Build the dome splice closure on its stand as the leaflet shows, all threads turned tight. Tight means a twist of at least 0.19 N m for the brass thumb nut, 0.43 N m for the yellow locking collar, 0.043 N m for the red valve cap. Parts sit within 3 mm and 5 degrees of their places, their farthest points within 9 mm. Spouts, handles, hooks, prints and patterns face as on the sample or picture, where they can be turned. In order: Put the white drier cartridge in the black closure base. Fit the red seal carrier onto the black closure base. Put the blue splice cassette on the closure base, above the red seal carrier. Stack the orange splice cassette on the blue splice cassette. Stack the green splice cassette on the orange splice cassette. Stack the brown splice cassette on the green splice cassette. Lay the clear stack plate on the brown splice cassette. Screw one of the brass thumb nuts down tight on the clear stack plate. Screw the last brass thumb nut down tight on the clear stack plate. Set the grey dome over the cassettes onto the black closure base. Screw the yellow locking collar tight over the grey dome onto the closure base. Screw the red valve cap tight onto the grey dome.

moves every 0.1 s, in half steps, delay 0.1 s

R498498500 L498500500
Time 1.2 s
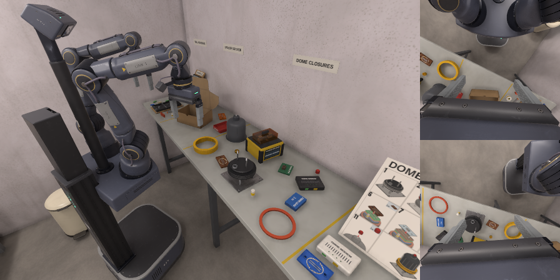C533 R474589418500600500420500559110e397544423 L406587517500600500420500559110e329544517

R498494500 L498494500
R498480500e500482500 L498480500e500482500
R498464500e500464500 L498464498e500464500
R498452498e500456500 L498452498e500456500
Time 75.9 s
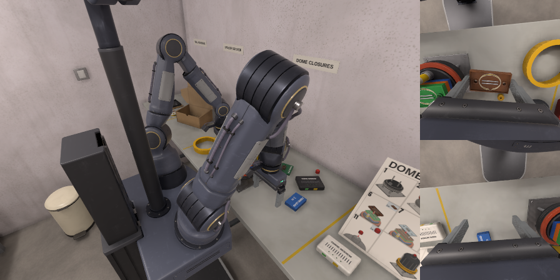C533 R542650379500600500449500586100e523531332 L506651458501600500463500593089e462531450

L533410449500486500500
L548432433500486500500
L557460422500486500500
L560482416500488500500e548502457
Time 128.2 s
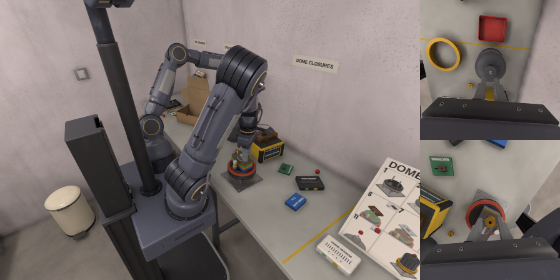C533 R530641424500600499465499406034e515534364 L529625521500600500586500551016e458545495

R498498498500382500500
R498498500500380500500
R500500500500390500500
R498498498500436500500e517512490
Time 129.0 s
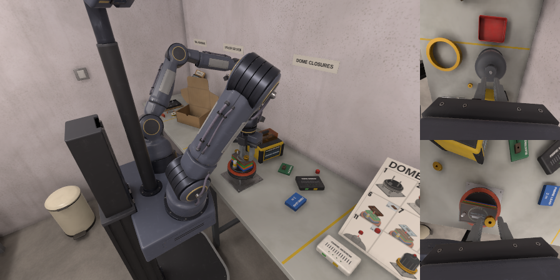C533 R530641424500600500574500433034e521537361 L529625521500600500586500551016e458545495

hold
hold
hold
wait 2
R500498500500512500500
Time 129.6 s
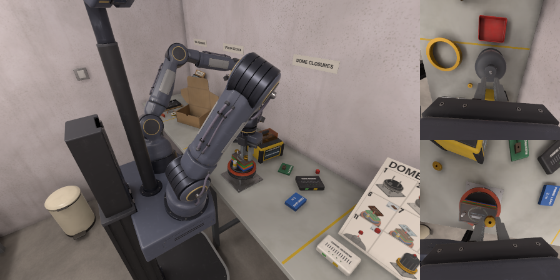C533 R530641424500600500574500433024e521537361 L529625521500600500586500551016e458545495

R498498500500554500500
R498498498500598500500
R498498498500614498500
R498498498500620498500
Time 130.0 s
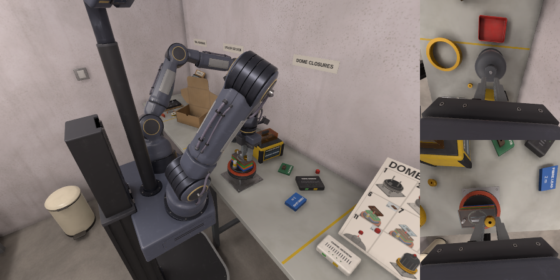C533 R530641424499600500544500410024e519536362 L529625521500600500586500551016e458545495

R498500498500618500500
R498500498500622500500
R498500498500622500500
R498500498500622500500
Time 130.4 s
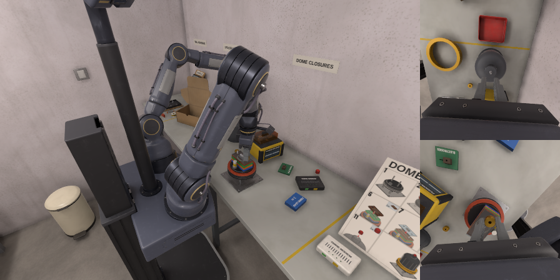C533 R530641424500600500458500409024e515534364 L529625521500600500586500551016e458545495

R498500498500618500500
R498500498500620500500
R498500498500620500500
R498500498500616500500
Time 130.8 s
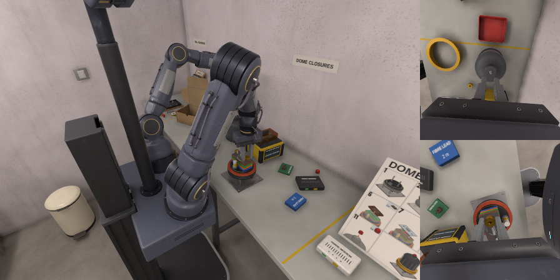C533 R530641424500600500402500479024e511532367 L529625521500600500586500551016e458545495

R498500498500618500500
R498500498500620500500
R498500498500622500500
R498500498500620500500
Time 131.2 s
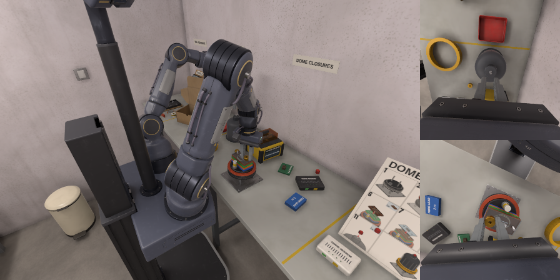C533 R530641424500600500422500562024e507530370 L529625521500600500586500551016e458545495

R498500498500620500500
R498500498500620500500
R498500498500620500500
R498500498500620500500e472496527
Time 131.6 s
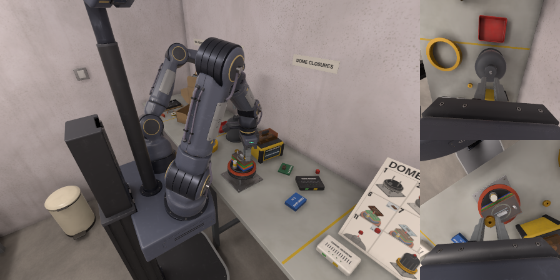C533 R530641424500600500500500600024e503529373 L529625521500600500586500551016e458545495

R498500498500620500500
R498500498500620500500
R498500498500620500500
R498500498500620500500
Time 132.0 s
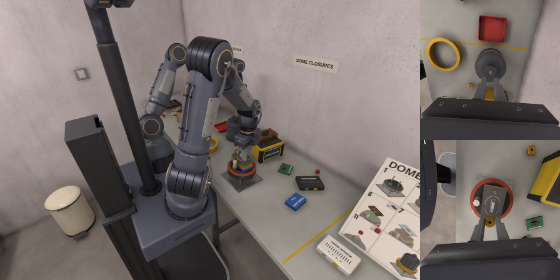C533 R530641424500600500578500562024e497528378 L529625521500600500586500551016e458545495

R498500498500618500500
R498500498500616500500
R498500498500618500500e457506548
R498500498498608500510e440512568
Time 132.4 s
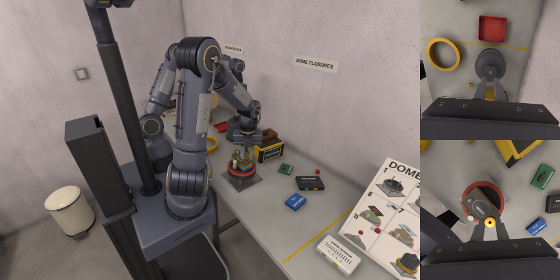C533 R530641424500600500594500467024e487528387 L529625521500600500586500551016e458545495

R498500498500566500500e455512553
R498500498500522500500
R500500498
R500500498500488500500e499504506
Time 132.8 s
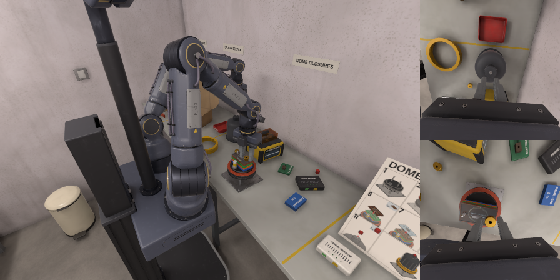C533 R530641424500600500574500432034e481529393 L529625521500600500586500551016e458545495

R500498498500444500500e506500497
R498498498500402500500
R500498498500382500500
R500500498500378500500e550492455
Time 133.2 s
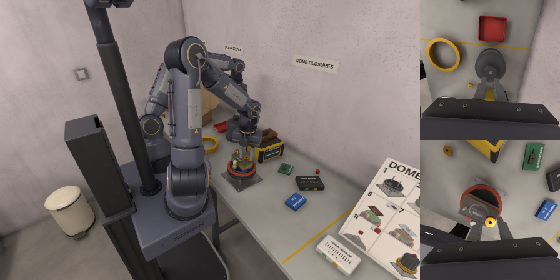C533 R530641424499600500594501465034e483529391 L529625521500600500586500551016e458545495

R500498498502382500500
R500498498502380500500
R498498498500382500500
R498498498500380500500
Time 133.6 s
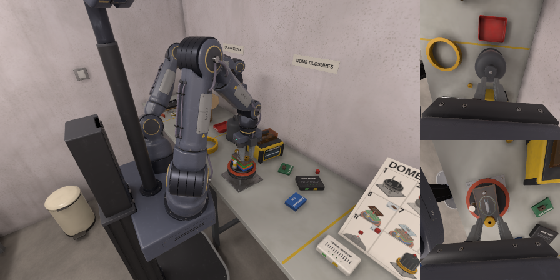C533 R530641424500600500585500552034e493528382 L529625521500600500586500551016e458545495

R498498498500380500500
R500500498500380500500
R498500498500382500500
R498498498500382500500
